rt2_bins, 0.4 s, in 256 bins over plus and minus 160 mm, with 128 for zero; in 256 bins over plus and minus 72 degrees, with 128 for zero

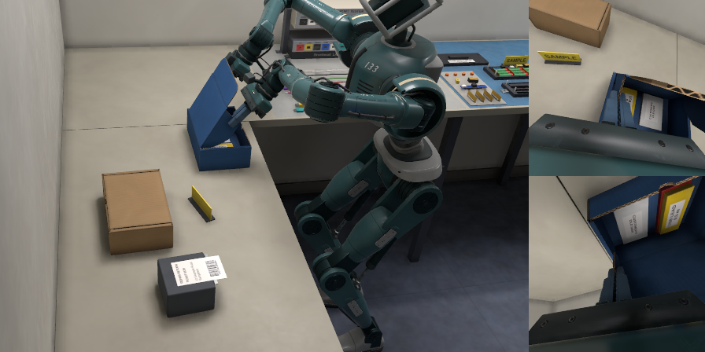R 513 -175 156, 58 2 -81, 4 100 5, 2. L 504 35 159, 68 6 -73, 12 -99 4, 2. Base. Camera 792 1583 1105, -20 -79 -58, -98 19 8

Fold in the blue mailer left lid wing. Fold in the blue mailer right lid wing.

0 112 126 101 126 96 132 255 112 129 100 133 96 123 255 128 128 128
